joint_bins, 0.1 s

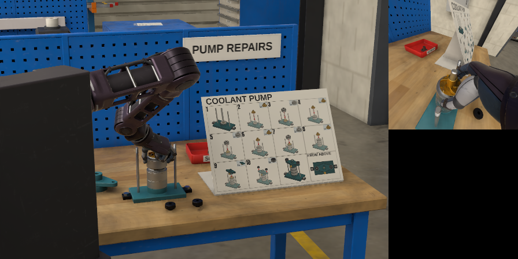R joints 59 114 -99 119 32 -67 164, 217 -595 114, 41 -24 -88, -51 -86 0, 52, tips 12 7 105, 20 72 105, 5 72 105, -8 34 48, -18 34 43. Torso joints 677. Base. Camera -1015 493 712, 67 -68 -30, -71 -70 0

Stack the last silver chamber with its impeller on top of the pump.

128 127 127 127 128 128 129 119 128 128 128 128 128 128 128 128 128 128 128 128 128 128 128 128 128 128 128
